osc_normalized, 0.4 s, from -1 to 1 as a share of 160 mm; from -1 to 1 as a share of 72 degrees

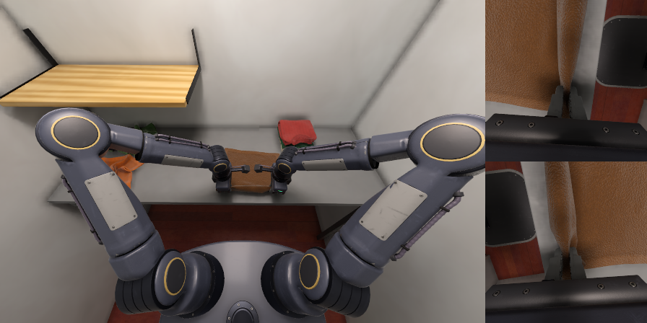R 385 -128 845, 9 9 -99, 99 -5 9, 11. L 390 59 844, 9 -10 -99, -99 5 -9, 9. Base. Head 0 52. Camera 48 0 1467, 61 0 -79, 0 -100 0

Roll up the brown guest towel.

[-0.030, 0.001, 0.025, 0.020, 0.139, 0.000, 0.89, -0.023, -0.002, 0.026, -0.004, 0.143, 0.000, 0.91, 0.000, 0.000, 0.000, 0.000, 0.000]
